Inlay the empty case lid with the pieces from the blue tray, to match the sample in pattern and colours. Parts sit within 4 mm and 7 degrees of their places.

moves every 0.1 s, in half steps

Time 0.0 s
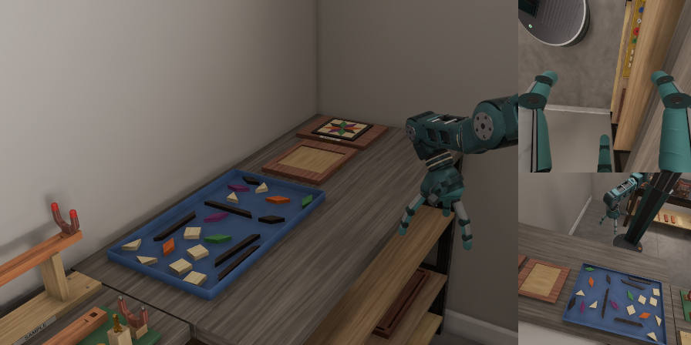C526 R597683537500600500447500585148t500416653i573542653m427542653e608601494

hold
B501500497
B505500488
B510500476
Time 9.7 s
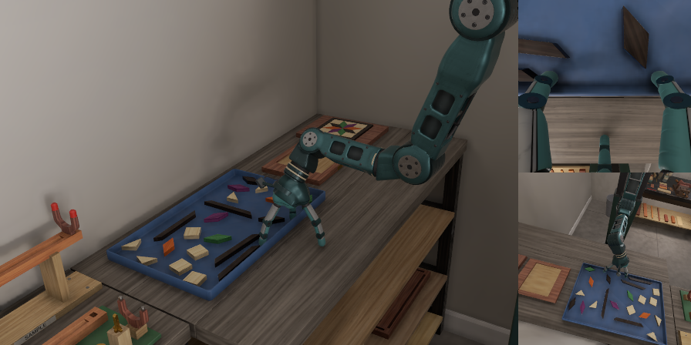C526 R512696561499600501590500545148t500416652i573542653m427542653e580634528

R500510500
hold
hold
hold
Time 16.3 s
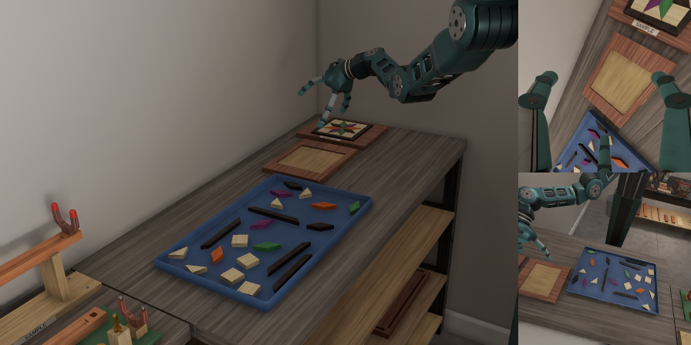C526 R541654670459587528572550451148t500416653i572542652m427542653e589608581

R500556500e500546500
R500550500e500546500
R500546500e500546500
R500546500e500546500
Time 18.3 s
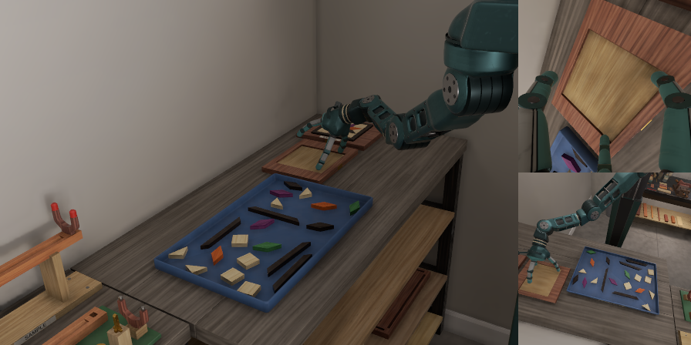C526 R540688670459587528572550451148t500416653i572542652m427542653e588638581

R500520500
R502510499
R509504493i501500500
R518506489
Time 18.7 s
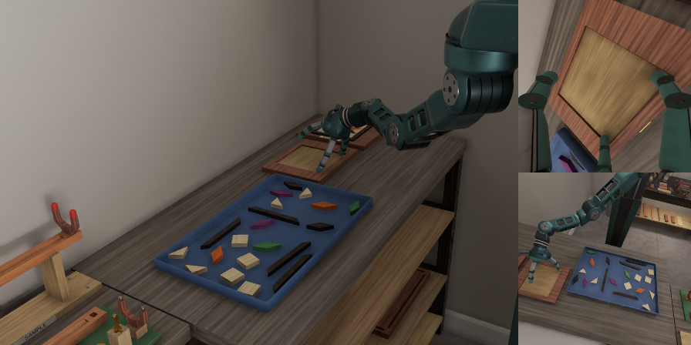C526 R541689669459587528572550451148t500416653i573542652m427542652e588638581

R528506482
R538506473
R554506464500500500500
R565508457i502501500m498501499
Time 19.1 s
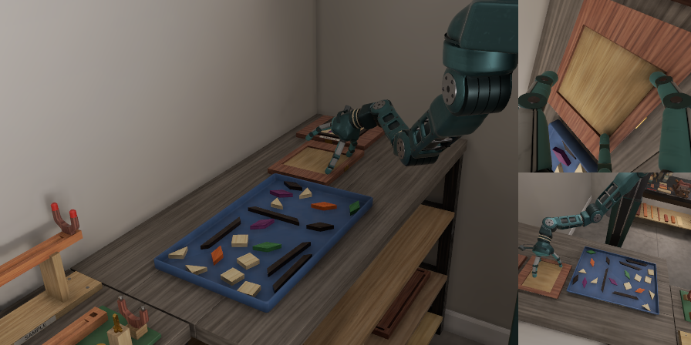C526 R548689664458586529571551452148t500416653i571541653m429541653e592647575

R575508450m497502499
R579508447i503502499
R582510446i504502498m496502498
R581510446i505503498m495503498
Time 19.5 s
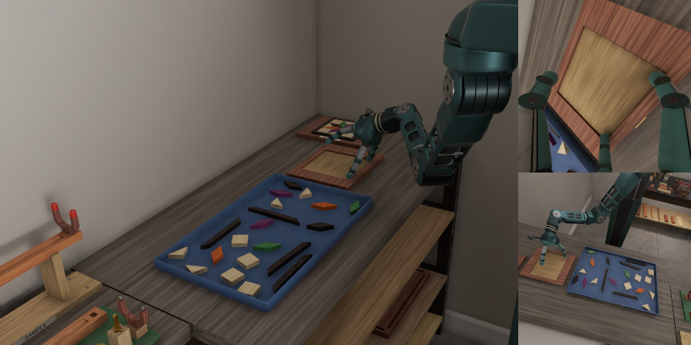C526 R562689655458586529571551452148t500416653i570541654m429541654e600656565

R581510446
R581510446i506503498m495503498
R582510446i505503497m495503497
R581510446i505503497m495503497
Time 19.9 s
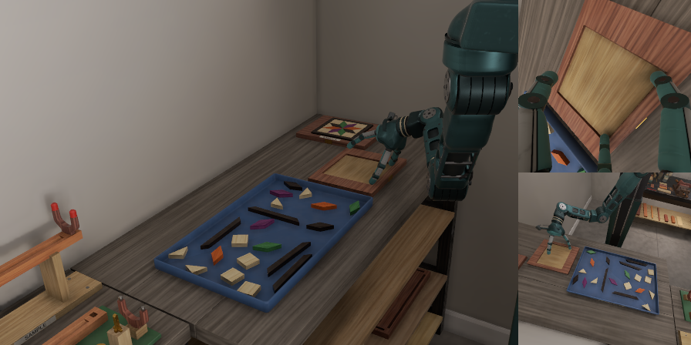C526 R579689644458586529571551452148t500416653i572542653m428541653e606662556

R575510448m494503497
R568508454i505503497
R558508461
R547508468
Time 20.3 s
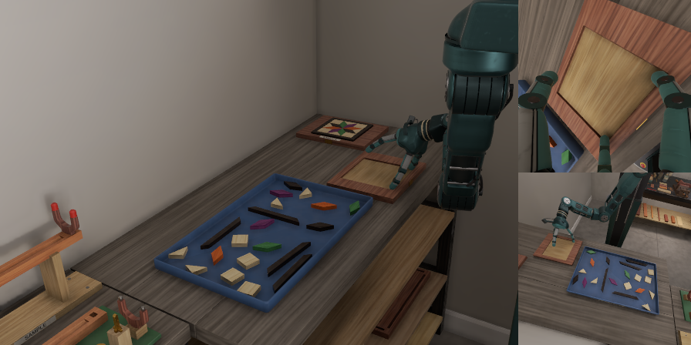C526 R590689636458586529572551452148t500416653i573542652m427542652e611665549

R535508476i505503498
R526508482m497502499
R514506490
R505502496
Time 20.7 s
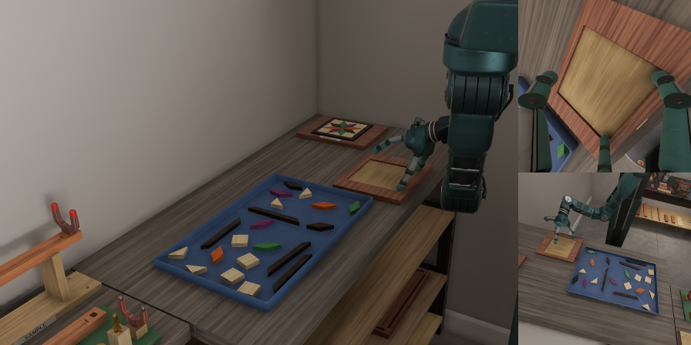C526 R595689633458586529572551452148t500416653i574543652m427542652e612666548

R502490499i504502498
R502476499
R500470500i499500500m500500499
R500474500i497498502m502499501
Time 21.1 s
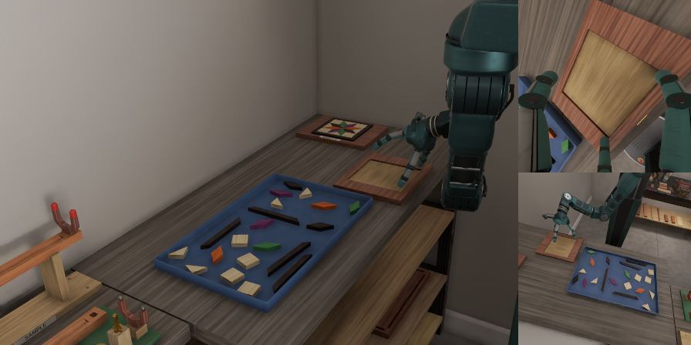C526 R595685633458586528572550452148t500416653i576544651m425543651e612665549

R498484499
Ri497498501m502499501
hold
hold
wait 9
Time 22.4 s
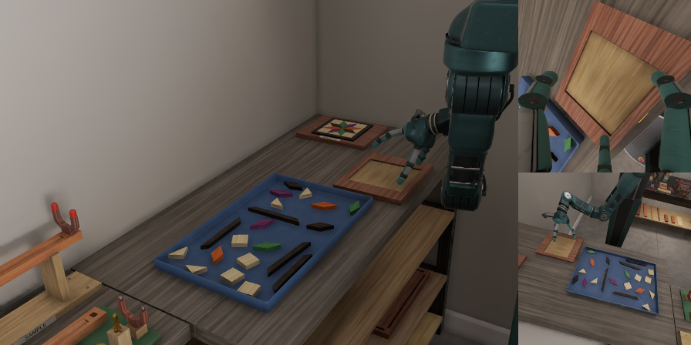C526 R595683633458586528572550452148t500416653i573542652m427542652e612665549

R499490504499502496500t500506500i495497500m505497500
R494480510495502491500t500511500i490494500m510494500
R484486517484506482500t500511500i489494500m510494500
R475498523475512470500t500509500i490494500m510494500
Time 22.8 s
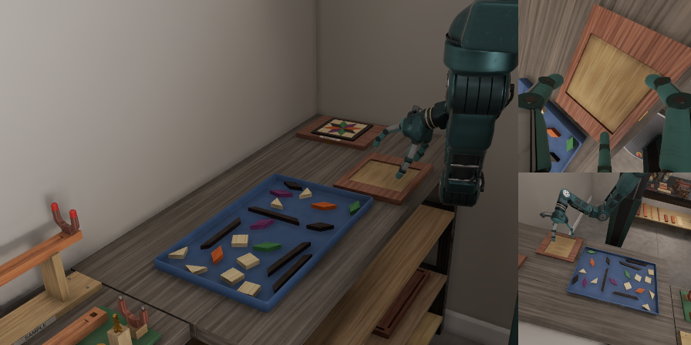C526 R594681634463589526573546449135t500424653i565538653m434538653e611663553

R467508524468522461500t500506500i490494500m510494500
R464514518466528460500t500505500i489494500m510494500
R467520507469526465500t500505500i490494500m510494500
R475524499478520473500t500507500i490494500m510494500
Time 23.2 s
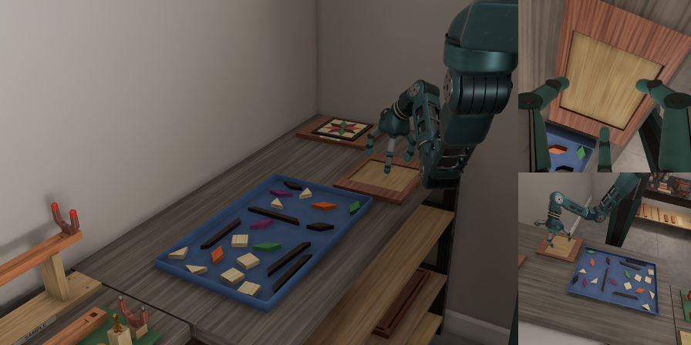C526 R587684638493600505570508429108t500433653i551530652m448530653e602657563

R487526497489512484500t500508499i489494500m510494500
R496524499t500509500i490494500m510494500
R501516498t500509500i490494495m510494496
Rt500509500i490494490m510494491
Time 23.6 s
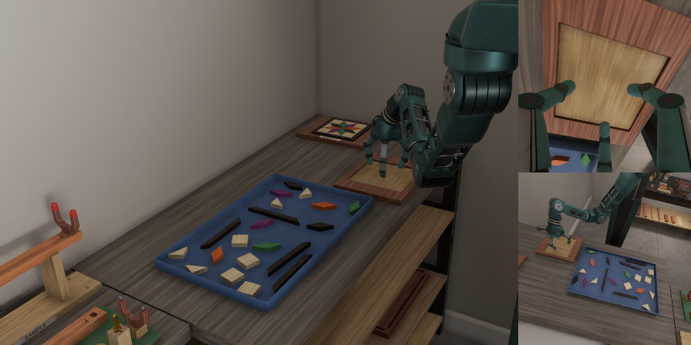C526 R586689637500600500566500425082t500444653i539523652m460523652e599657563

R500500500t500509500i489494486m510494488
Rt500510499i494496491m509495488
Rt500512493i496498494m504498494
Rt500512489i498499497m503498496
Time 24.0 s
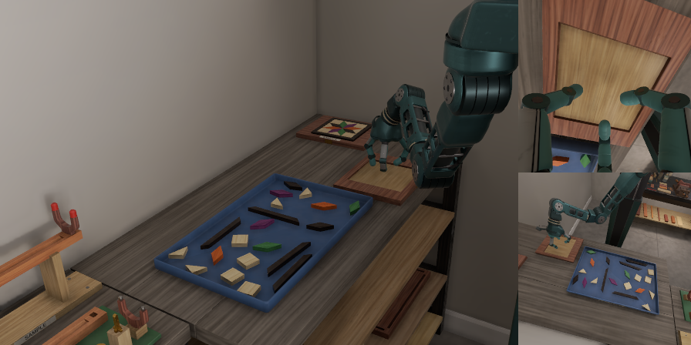C526 R586689637500600500566500425059t500454652i529517639m471517639e599657563

Rt500512486
Rt500509495i497498498m504498497
Rt500507501i490494495m511494494
Rt500497503i501500500m500500499
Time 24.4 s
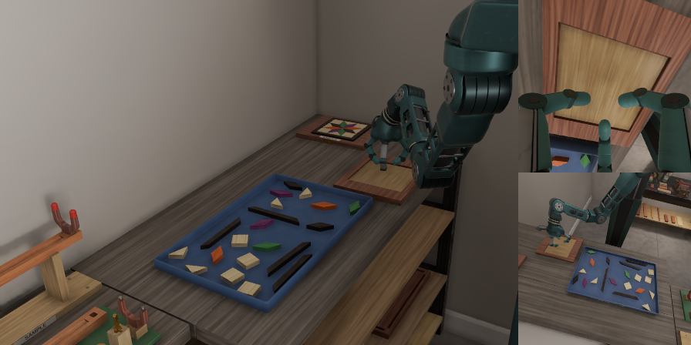C526 R586689637500600500566500425045t500469640i526515636m474515636e599657563

R500502500t500500495i503501501m497502501
R500514500t500499495
R500526500
R500532500t500500499
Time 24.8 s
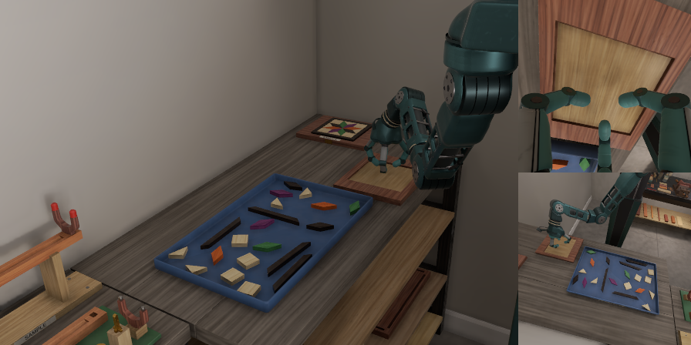C526 R586692637500600500566500425045t500469638i527515636m473515636e599658563

R500532500t500500499
R500526500
R500518500
R500514500
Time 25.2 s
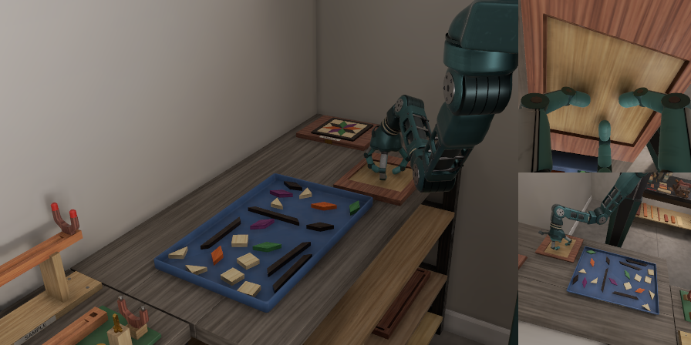C526 R586697637500600500566500425046t500469637i527515636m473516636e599659561

R500512500
R500508500
R499508498
hold
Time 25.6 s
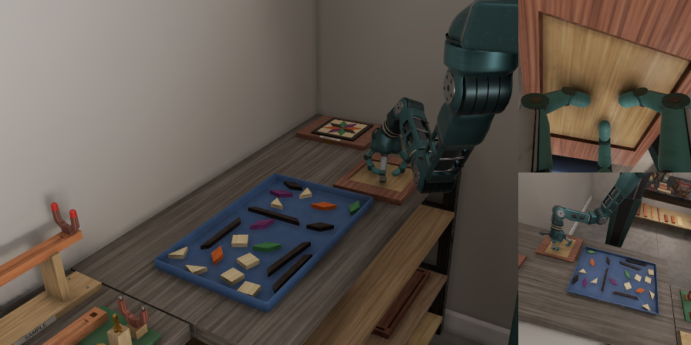C526 R586699638500600501566500425046t500469636i527515636m473516636e599659561

R499508498498500501500
Rt500501500i497498499m503498499
Rt500503499i494496498m506497498
Rt500504499
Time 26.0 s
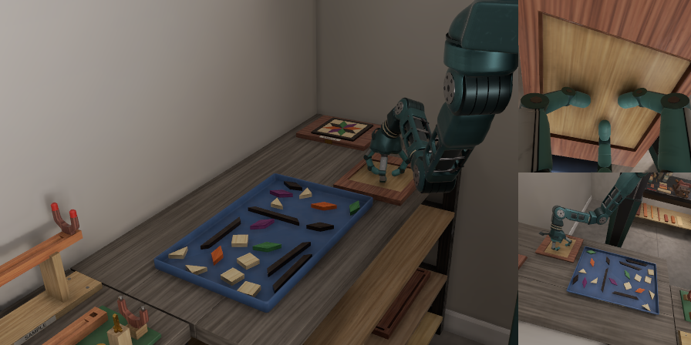C526 R586699638500600500566500425044t500469636i526515635m474515635e599659561

Ri497498499
R501502498t500504499i496498499m503498499
R501498498t500508498i491495496m509495496
R500490500t500513494i484491490m516491490
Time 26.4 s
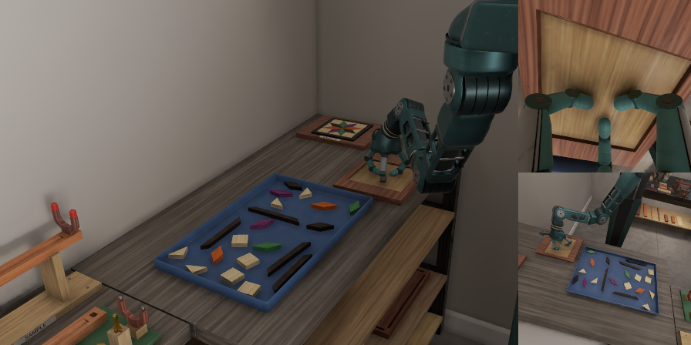C526 R586699637500600500566500425029t500475634i519511633m481511633e599659561

R498478501t500514494i483490489m517490490
R494470500500498500500t500511496i488493494m512493494
R475468499501486498500t500493507i509505509m492505509
R449470498503472495500i511506509m490506509
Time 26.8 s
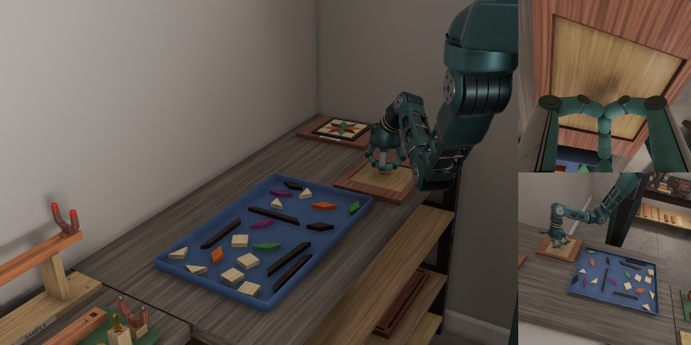C526 R584694637501600500569500428004t500488630i508504629m492505628e598658562

R428478493503462495500
R445490495501472498500
R479496498
Ri501501500
